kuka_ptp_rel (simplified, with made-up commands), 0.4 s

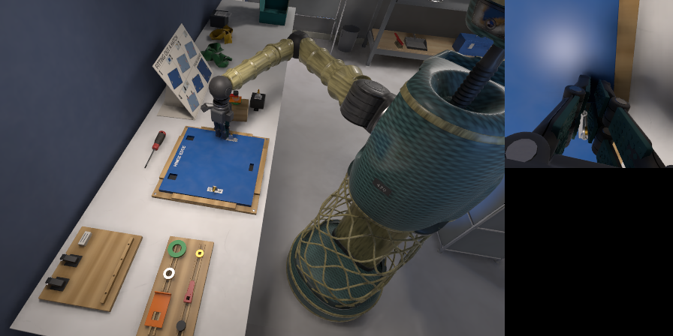R joints 104 113 72 127 -97 -89 78, 380 -625 50, 0 0 -100, -89 -45 0, 10. Torso joints 675. Base. Camera 828 136 873, -41 -49 -77, -81 59 5

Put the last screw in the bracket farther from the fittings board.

PTP_REL {A1 -0.02, A2 -0.09, A3 -0.11, A4 0.08, A5 -0.18, A6 0.21, A7 0.18}
GRIP(19.8)
